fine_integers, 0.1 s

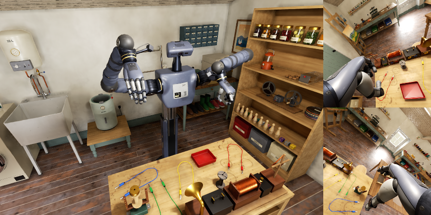R 499 -386 1497, 0 0 -100, 100 0 0, 96, tips 15 -12 123, 21 106 124, 4 106 125, -13 107 122, -28 104 102. L 449 124 1309, 2 -12 -99, -96 -28 1, 16, tips 17 -24 106, 18 -66 107, 6 -44 74, -10 -40 66, -21 -39 59. Base. Camera 1133 -510 1798, -82 28 -50, 35 94 -4
49872,-38576,149712,-22219,-22203,-2,9600,1492,-1204,12306,2112,10565,12424,394,10633,12532,-1256,10668,12163,-2816,10436,10223,44893,12356,130917,24453,-18375,1350,1617,1662,-2354,10625,1755,-6567,10709,611,-4375,7375,-1002,-4017,6591,-2126,-3946,5933,0,0,0

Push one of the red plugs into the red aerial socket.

49848,-38561,149732,-22222,-22211,-4,9600,1492,-1200,12307,2112,10562,12425,393,10631,12533,-1256,10666,12164,-2816,10434,10224,46827,14200,125197,25037,-17319,1865,1577,1660,-2430,10613,1710,-6760,10724,611,-4325,7412,-1002,-4018,6577,-2126,-3845,5944,17,0,1
